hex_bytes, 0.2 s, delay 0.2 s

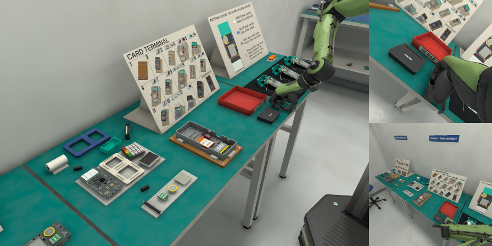R 393 628 997, -1 100 0, -86 -1 51, 7, tips 18 30 106, 18 61 107, 7 44 72, -10 40 64. Base. Camera 1443, 0 57 82, 100 0 0

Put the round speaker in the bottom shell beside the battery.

800800779800800800FFF8008008008008008008008007E88018007F3800800800
